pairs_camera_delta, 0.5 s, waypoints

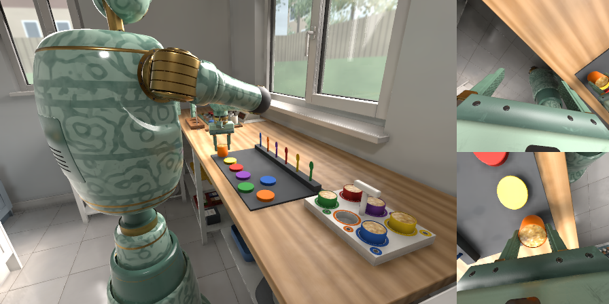R -29 -20 1070, 4 93 36, -98 10 -15, 50. L -225 -203 1200, 4 93 36, 75 21 -63, 110. Base. Camera 419, -4 -93 -36

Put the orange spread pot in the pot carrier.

R: position x=+2 y=-146 z=-72 rotation rx=+0.1 ry=-0.1 rz=+0.5 grip=-3 | L: position x=+0 y=+0 z=+0
